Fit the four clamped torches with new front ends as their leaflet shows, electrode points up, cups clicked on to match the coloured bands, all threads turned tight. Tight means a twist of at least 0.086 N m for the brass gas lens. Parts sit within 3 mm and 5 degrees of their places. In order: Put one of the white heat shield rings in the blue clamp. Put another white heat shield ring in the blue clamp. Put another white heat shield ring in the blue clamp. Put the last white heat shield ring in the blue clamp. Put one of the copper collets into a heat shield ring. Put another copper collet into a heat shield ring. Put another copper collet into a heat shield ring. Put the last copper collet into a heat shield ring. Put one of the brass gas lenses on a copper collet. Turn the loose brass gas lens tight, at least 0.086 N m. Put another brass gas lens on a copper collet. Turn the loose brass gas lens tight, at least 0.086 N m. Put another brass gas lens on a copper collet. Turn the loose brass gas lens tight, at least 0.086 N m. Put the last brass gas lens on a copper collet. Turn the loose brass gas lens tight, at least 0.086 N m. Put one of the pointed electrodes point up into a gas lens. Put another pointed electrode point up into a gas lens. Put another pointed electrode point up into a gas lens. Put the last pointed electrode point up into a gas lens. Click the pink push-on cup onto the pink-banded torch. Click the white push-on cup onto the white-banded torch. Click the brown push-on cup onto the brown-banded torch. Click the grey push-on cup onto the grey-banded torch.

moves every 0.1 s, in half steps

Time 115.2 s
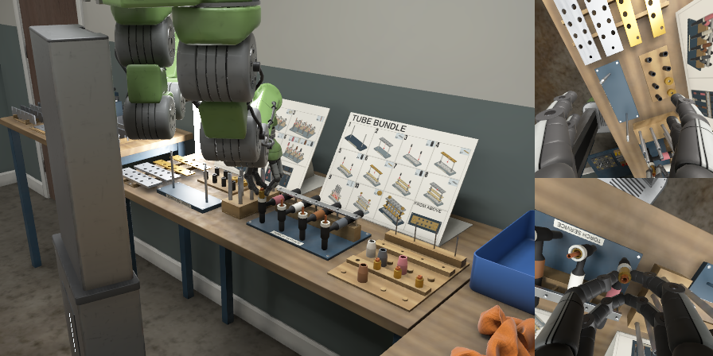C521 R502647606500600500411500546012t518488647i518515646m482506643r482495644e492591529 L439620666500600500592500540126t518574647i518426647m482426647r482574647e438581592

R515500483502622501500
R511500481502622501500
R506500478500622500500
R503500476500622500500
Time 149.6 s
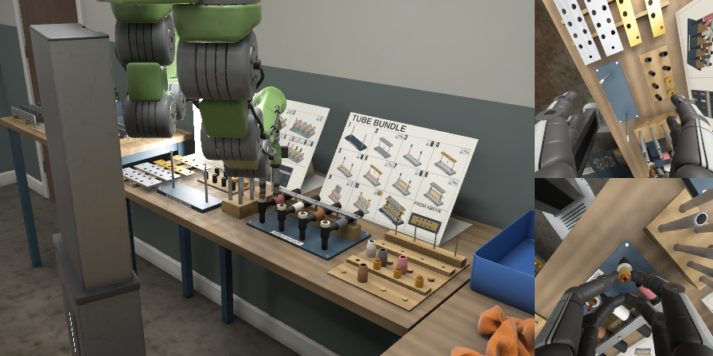C521 R504649601500600500505500600010t518488646i518514646m482505645r482496645e493596526 L439619666500600500592500540126t518574647i518426647m482426647r482574647e438581592

R494498483502606501500
R489496484500600500500t501528484i500461476m500463473r500537472
R490496489500566500500t501510496i500485494m500486493r500515493
R493496496500528500500t501499500i500500501m500500501r500500501
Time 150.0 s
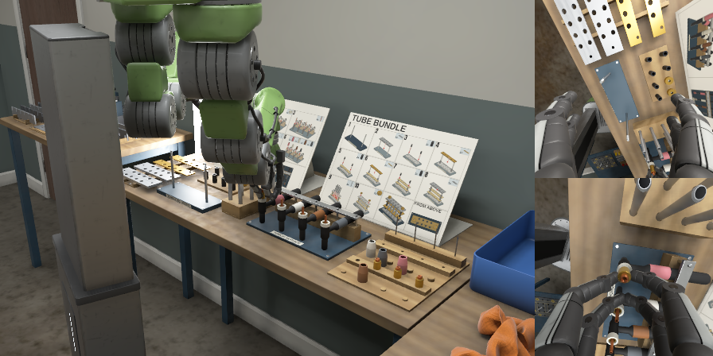C521 R503648599500600500557500582012t517487646i518515646m482506646r482496646e493599523 L439619666500600500592500540126t518574647i518426647m482426647r482574647e438581592

Rt501499500i500501500m500501500r500499500
R499498497500502500500t501499499i500501499m500501499r500499499
Rt500499499i500501499m500501499r500499499
Rt500495500i500505500m500506500r500494500
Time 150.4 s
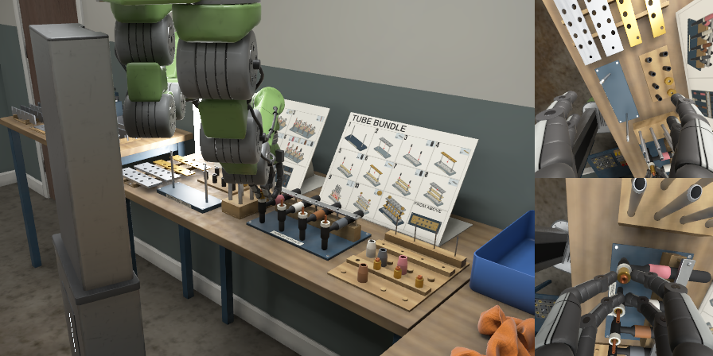C521 R503648599500600500559500581017t518484646i518517646m482509646r482493646e493599523 L439620666500600500592500540126t518574647i518426647m482426647r482574647e438581592

Rt501491500i500509500m500512500r500486500
Ri500507501m500512501r500486501
R499500497t501497500i500503500
Rt500501500i500499500r500495500
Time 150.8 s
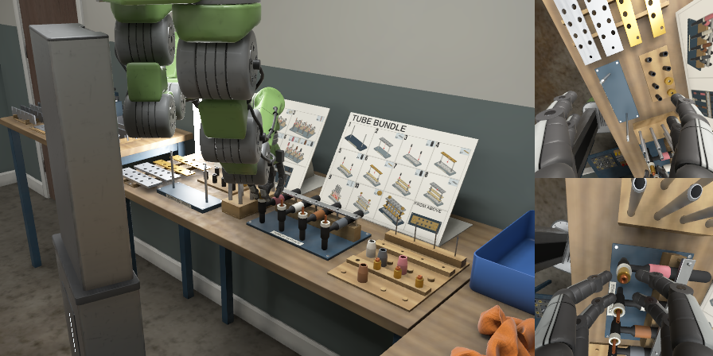C521 R503649599500600500559500581031t519477646i518524646m482520646r482480647e493599523 L439620666500600500592500540126t518574647i518426647m482426647r482574647e438581592

Rt500502501i500498500m500502500r500498500
hold
hold
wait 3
R499494497
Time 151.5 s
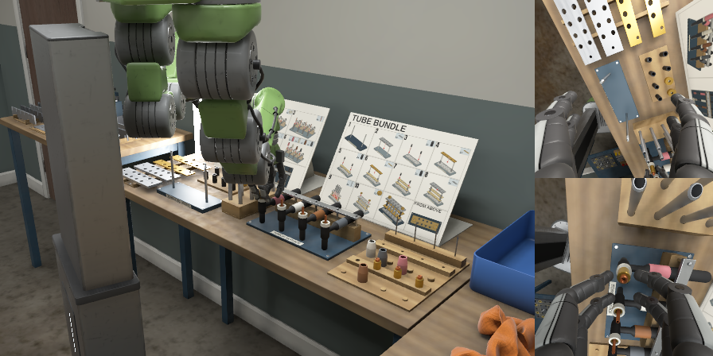C521 R503649599500600500559500581028t519478647i518522646m482522646r482479647e493599523 L439620666500600500592500540126t518574647i518426647m482426647r482574647e438581592

R499474497
R500452496
R507436488
R517432480500496500500
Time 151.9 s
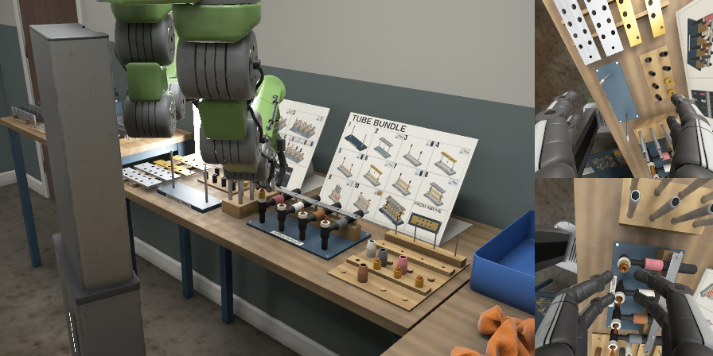C521 R504639598500600500558500581028t518478647i518522646m482522646r482479647e493597524 L439620666500600500592500540126t518574647i518426647m482426647r482574647e438581592

R534448469500474500500
R551472458500446500500
R572494441497424501500
R590502428498414499500
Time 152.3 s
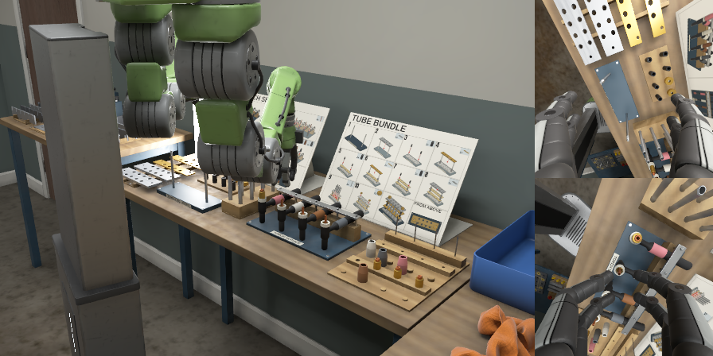C521 R516634589500600500522500598028t518478647i518522646m482522646r482479647e497596519 L439620666500600500592500540126t518574647i518426647m482426647r482574647e438581592

R596506420498408499500
R593506418498406499500
R590506419498406499500
R590506419498408499500
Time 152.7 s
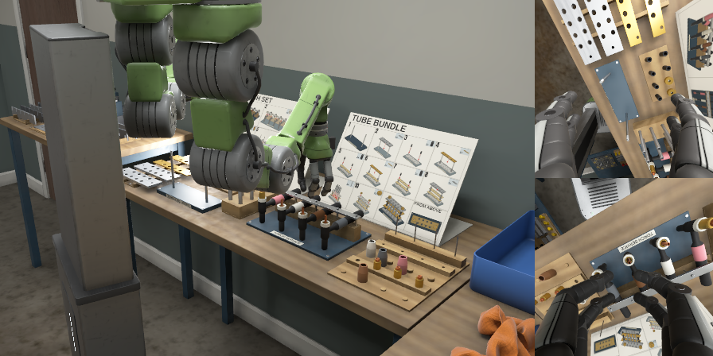C521 R535635573500600501458499591028t518478647i518522646m482522646r482479647e503597507 L439619666500600500592500540126t518574647i518426647m482426647r482574647e438581592

R587506417498408499500
R585506416498408499500
R583506415498406499500
R583506412498406499500
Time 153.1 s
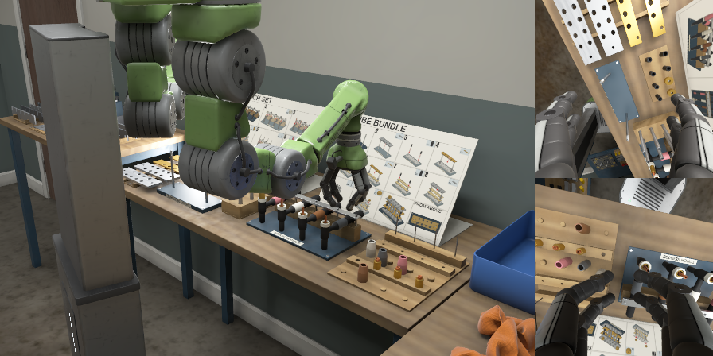C521 R553636556500600500411500546028t519478647i518522646m482522646r482479647e507595498 L439619666500600500592500540126t518574647i518426647m482426647r482574647e438581592

R581506411499406497500
R580504408501408498500
R581504406500408500500
R577504406498406499500
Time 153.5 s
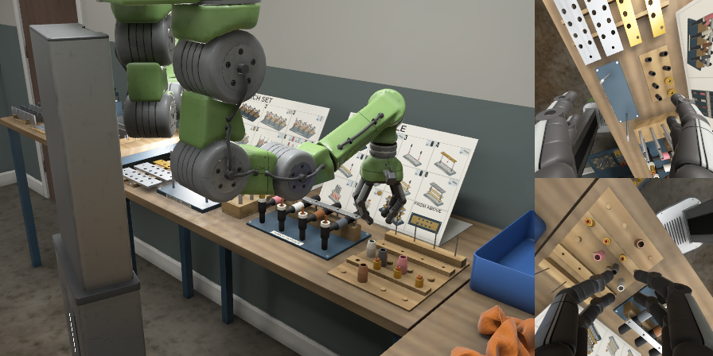C521 R570638537499600501401499483028t518478647i518522646m482522646r482479647e511592490 L439619666500600500592500540126t518574647i518426647m482426647r482574647e438581592

R558506423499402497500
R538508439499404497500
R540518445498428499500
R549534441498458499500
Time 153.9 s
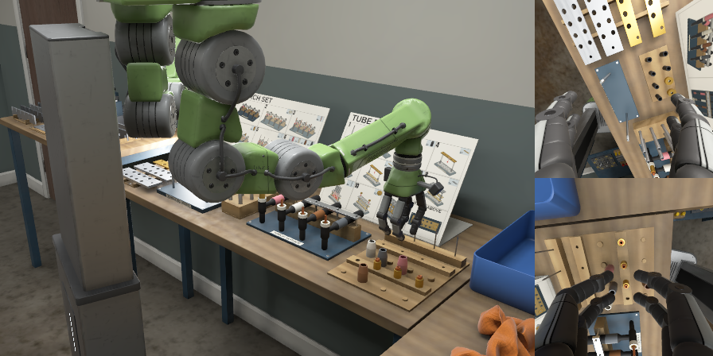C521 R580641524500600500427500432028t519478647i518522646m482522646r482479647e514589485 L439619666500600500592500540126t518574647i518426647m482426647r482574647e438581592

R544554449500482500500
R532566466
R516564481
R505550491
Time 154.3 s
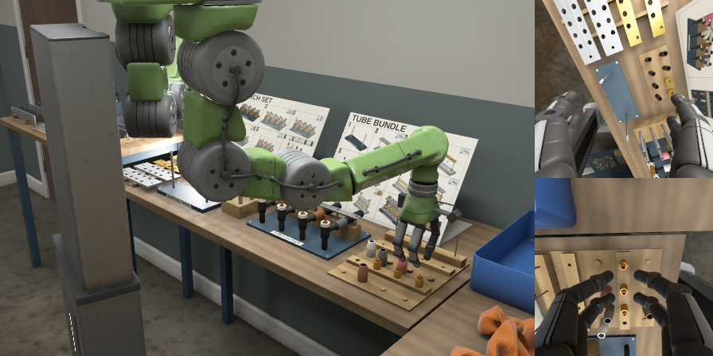C521 R586653518499600500430499429028t518478647i518522646m482522646r482479647e517593483 L439619666500600500592500540126t518574647i518426647m482426647r482574647e438581592

R499530497
R498514499
hold
hold
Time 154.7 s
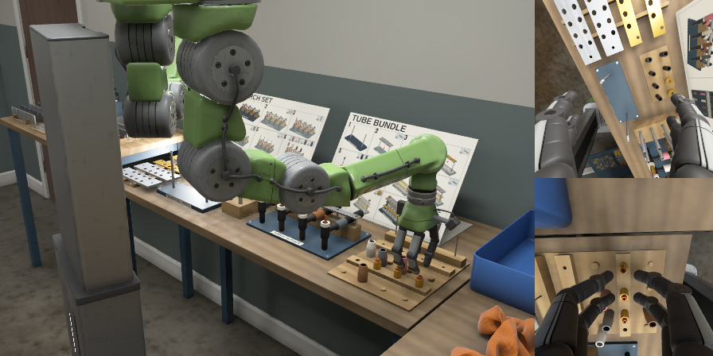C521 R586656518500600500430500429028t519478647i518522646m482522646r482479647e517595483 L439619666500600500592500540126t518574647i518426647m482426647r482574647e438581592

hold
Re497474501
Re497474501
hold
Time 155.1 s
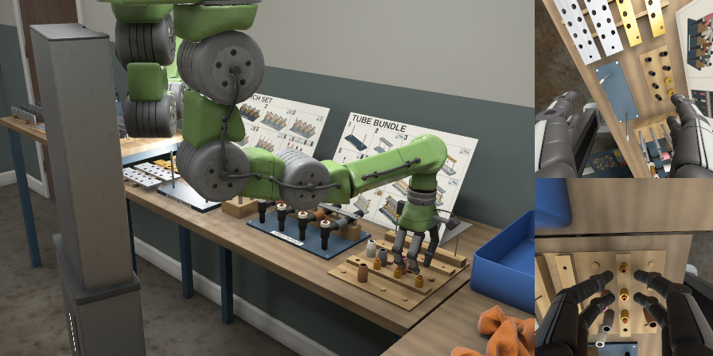C521 R586656518500600500430500429028t518478647i518522646m482522646r482479647e517593483 L439619666500600500592500540126t518574647i518426647m482426647r482574647e438581592

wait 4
R499500497
hold
R499500497
hold
hold
R499514497e500516500
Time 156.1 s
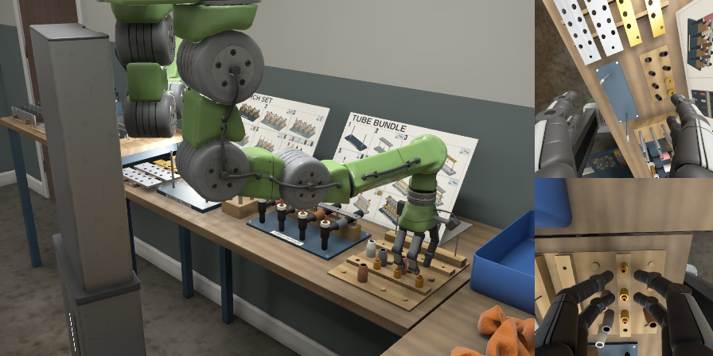C521 R586657518500600500430500429028t518478647i518522646m482522646r482479647e517593483 L439619666500600500592500540126t518574647i518426647m482426647r482574647e438581592

R498528499e500520500
R498534499
R500526500501500498500
R499526497
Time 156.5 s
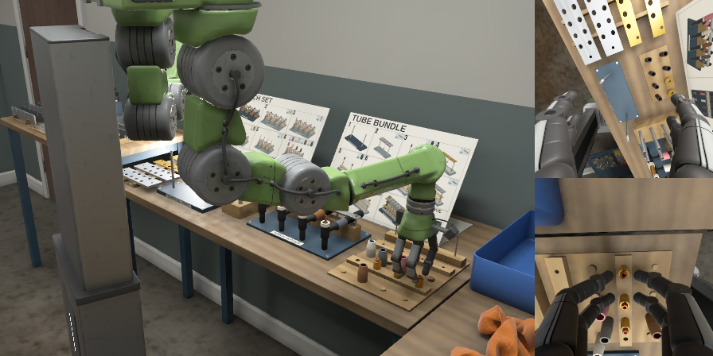C521 R586663519500600500430500429028t519478647i518522646m482522646r482479647e517596483 L439619666500600500592500540126t518574647i518426647m482426647r482574647e438582593

R498520496
R499510497
R499504497
hold
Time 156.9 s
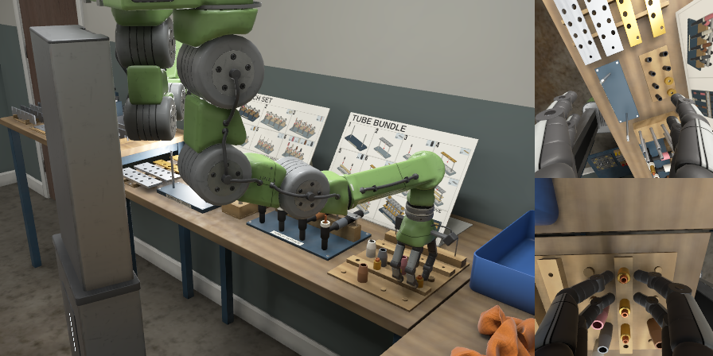C521 R586665518500600500430500429028t518478647i518522646m482522646r482479647e517597483 L439619666500600500592500540126t518574647i518426647m482426647r482574647e438582593

Rt500503500i500498500m500498500r500503500
Rt500506500i500492500m500492500r500508500
Ri500489500m500490500r500510500
Rt500506500i500495500m500495500r500505500
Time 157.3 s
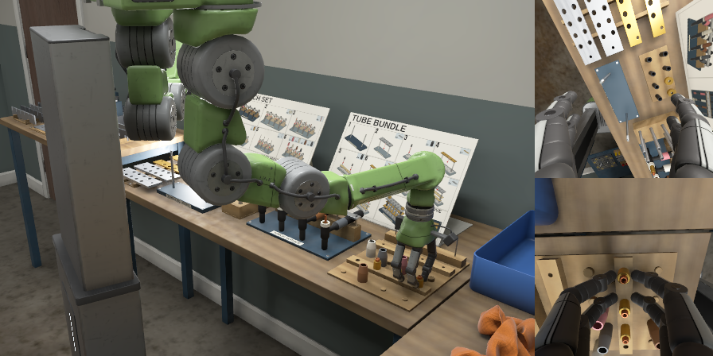C521 R586666518500600500430500429020t518483647i518518647m482518647r482483647e517597483 L439619666500600500592500540126t518574647i518426647m482426647r482574647e438582593

Rt500506500i500495500m500495500r500504500
Rt500504498i500496498m500497498r500504498
Rt500506497i500490496m500492497r500508497
Rt500508496i500485493m500489495r500511495
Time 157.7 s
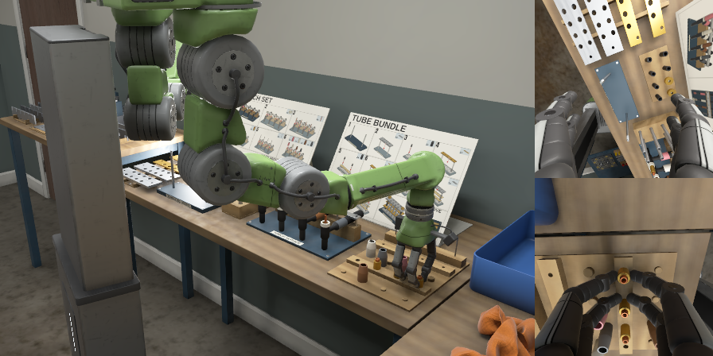C521 R586666518500600500430500429014t518485647i518515647m482510645r482490645e517597483 L439619666500600500592500540126t518574647i518426647m482426647r482574647e438582593

Ri500486494
Rt500510496i500486494m500493497r500507497
Ri500486495
hold
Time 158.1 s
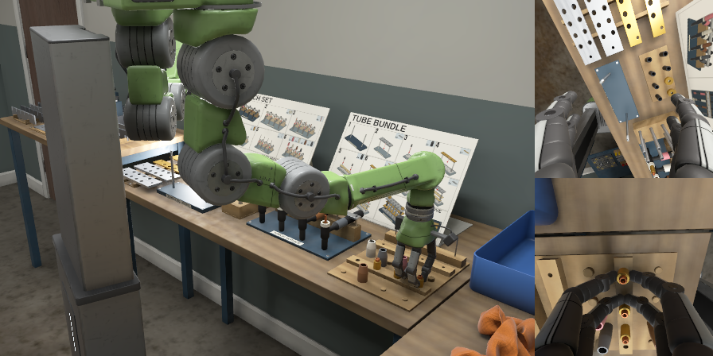C521 R586666518500600500430500429012t518486647i518514646m482506644r482494644e517597483 L439619666500600500592500540126t518574647i518426647m482426647r482574647e438582593

hold
R499478497
R499458497
R499446497
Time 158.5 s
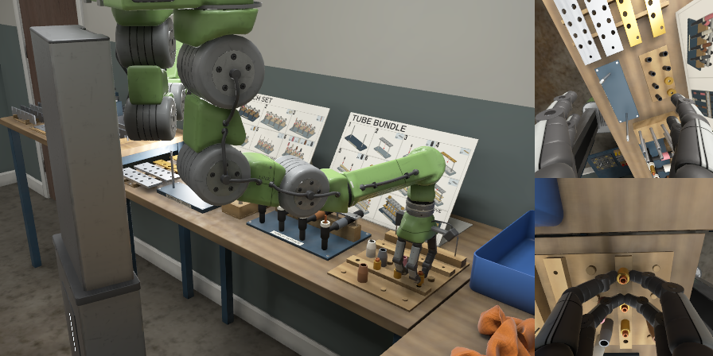C521 R586662518500600500430500429012t518486647i518514646m482506644r482494644e517596483 L439619666500600500592500540126t518574647i518426647m482426647r482574647e438582593

R497444498
R496440500
R493438503
R485434514
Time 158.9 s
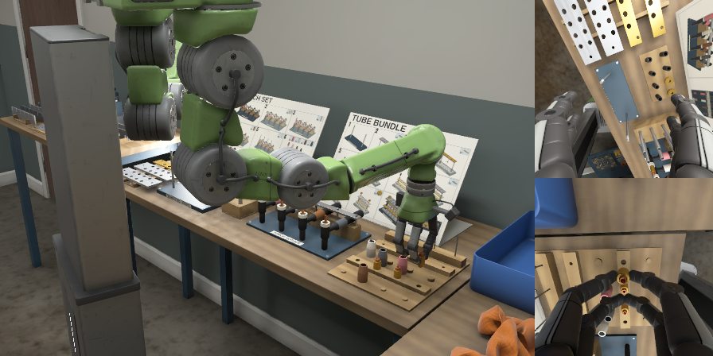C521 R585650519501600500430501429012t518486647i518514646m482506644r482494644e516592483 L439619666500600500592500540126t518574647i518426647m482426647r482574647e438582593

R474434524499496502500
R459446534499476502500
R449464539500454500500
R438482542500428500500
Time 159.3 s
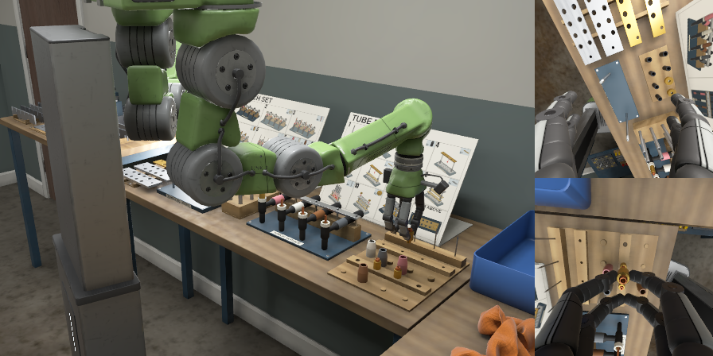C521 R578639526501600500442500418012t518486647i518514646m482506644r482494644e513587484 L439619666500600500592500540126t518574647i518426647m482426647r482574647e438582593

R433490546500408500500e471502506
R421496558499400502500e471508510
R414496570499400502500e472514516 Le502498501
R410496577501400503500
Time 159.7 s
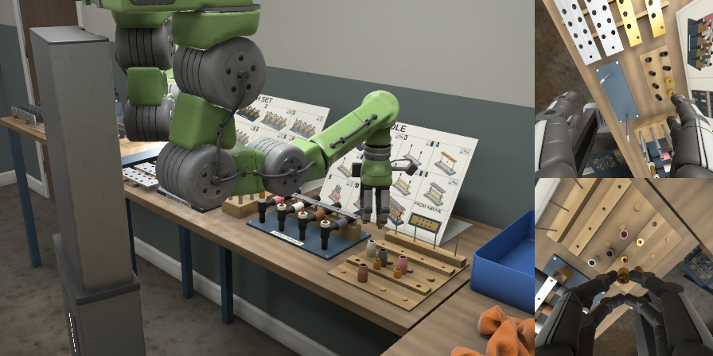C521 R564638536501600499497500400012t518486647i518514646m482506644r482494644e506588486 L439619666500600500592500540126t518574647i518426647m482426647r482574647e438582593

R410498577502400501500
R414496579502400501500
R416496578500400500500
R420494580502400501500
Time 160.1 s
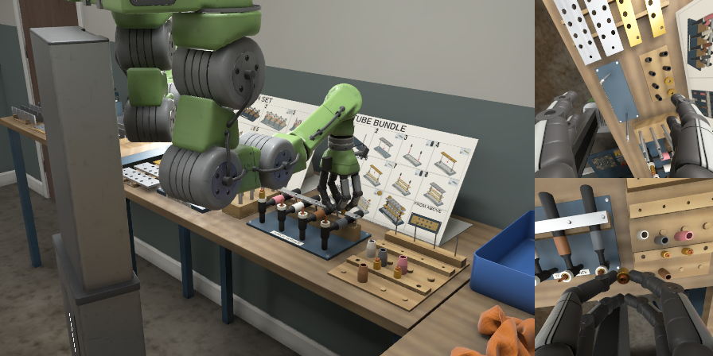C521 R544637554501600499570499428012t518486647i518514646m482506644r482494644e501586491 L439619666500600500592500540126t518574647i518426647m482426647r482574647e438582592

R420496583501400503500
R421496586501400503500
R423496587502400501500
R428496585502402501500
